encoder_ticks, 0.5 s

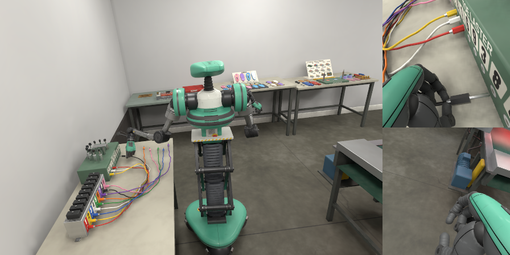R joints 3 15 15 131 -15 -114 79, 376 -406 1034, 32 9 -94, -6 -99 -12, 7, tips 18 31 106, 18 63 108, 6 43 74, -10 40 66, -22 39 60. L joints -2 25 54 74 -16 -106 142, 99 693 838, 1 33 -95, 96 27 11, 0, tips 17 -36 106, 19 -52 109, 7 -45 62, -10 -43 55, -22 -42 50. Torso joints 372. Base. Camera -1492 62 1766, 91 5 -40, 1 -100 -9
2081,2214,2216,3536,1878,748,2946,7,18,31,106,18,63,108,6,43,74,-10,40,66,-22,39,60,2029,2336,2664,2886,1867,840,3659,0,17,-36,106,19,-52,109,7,-45,62,-10,-43,55,-22,-42,50,372,0,0,2048

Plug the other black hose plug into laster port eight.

2080,2214,2216,3536,1878,747,2946,7,18,31,107,18,63,108,6,43,74,-10,40,65,-21,39,60,2029,2342,2670,2873,1870,847,3657,0,20,-50,99,23,-37,98,7,-45,63,-10,-43,55,-22,-43,50,372,0,0,2048
